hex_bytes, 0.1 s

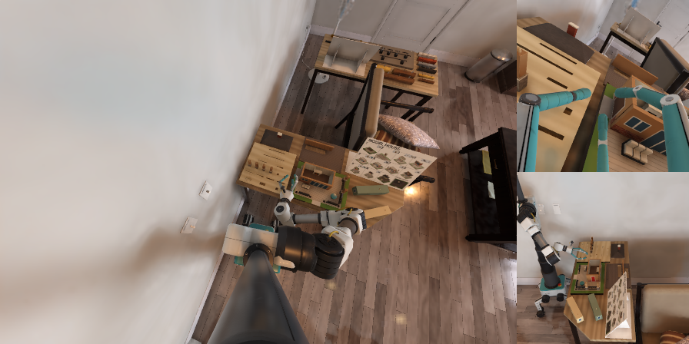R 222 1114 392, 31 38 87, 94 0 -34, 42, tips 0 -27 199, 24 14 200, -24 14 199. Base. Camera 1213, 0 93 36, 100 0 0

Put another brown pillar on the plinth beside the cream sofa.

7EE6E7802800800800C25800800800800800800800800800800800800
